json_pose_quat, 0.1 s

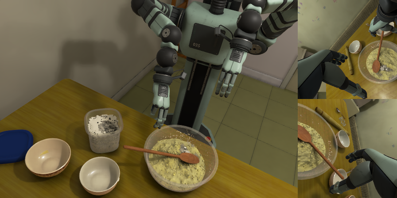R 626 -42 1005, 12 -20 -97, 87 49 1, 74, tips 13 -4 105, 20 83 105, 5 83 105, -8 34 55. L 519 127 1141, 0 0 -100, -100 0 0, 81, tips 13 10 103, 18 -89 104, 3 -89 105, -11 -90 102. Camera 1209 112 1605, -72 -23 -66, -39 92 10
{"right": {"position": [0.626, -0.042, 1.005], "rotation": [0.102, 0.500, 0.858, -0.055], "gripper": 0.074, "thumb": [0.013, -0.004, 0.105], "index": [0.020, 0.083, 0.105], "middle": [0.005, 0.083, 0.105], "ring": [-0.008, 0.034, 0.055]}, "left": {"position": [0.519, 0.127, 1.141], "rotation": [0.000, 0.707, -0.707, -0.001], "gripper": 0.081, "thumb": [0.013, 0.010, 0.103], "index": [0.018, -0.089, 0.104], "middle": [0.003, -0.089, 0.105], "ring": [-0.011, -0.090, 0.102]}}

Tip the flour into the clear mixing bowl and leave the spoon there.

{"done": true}
